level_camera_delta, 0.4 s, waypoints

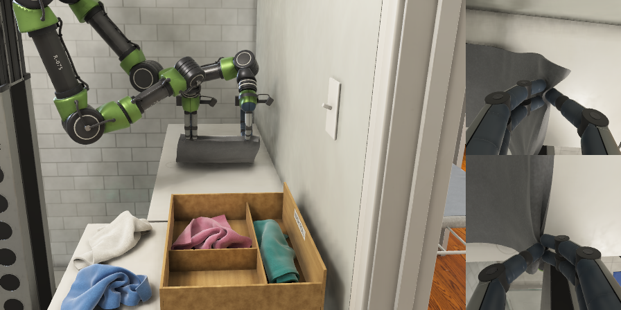R -132 450 1520, 0 100 6, 7 6 -100, 0, tips 0 -8 145, 12 5 147, -12 4 146. L 53 451 1524, 0 100 0, 7 0 -100, 0, tips 0 10 146, 12 -5 147, -12 -5 147. Base. Camera 602, 0 32 95, 100 -1 0

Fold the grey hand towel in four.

R505478429499500500500t500531480i500474484m500476486 L505477430500500500500t500466478i500526485m500525485 B500500500
